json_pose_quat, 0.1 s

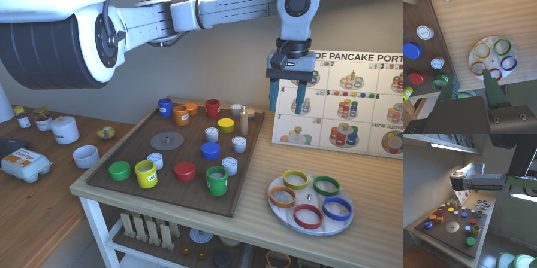R 668 -262 225, -1 0 -100, -3 -100 0, 47. Base. Camera 51 -287 531, 79 31 -54, 33 -94 -5
{"arm": {"position": [0.668, -0.262, 0.225], "rotation": [0.002, 1.000, -0.015, -0.003], "gripper": 0.047}, "base": [0.000, 0.000, 0.000]}

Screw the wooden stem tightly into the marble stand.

{"arm": {"position": [0.710, -0.232, 0.223], "rotation": [-0.001, 1.000, -0.019, 0.000], "gripper": 0.042}}
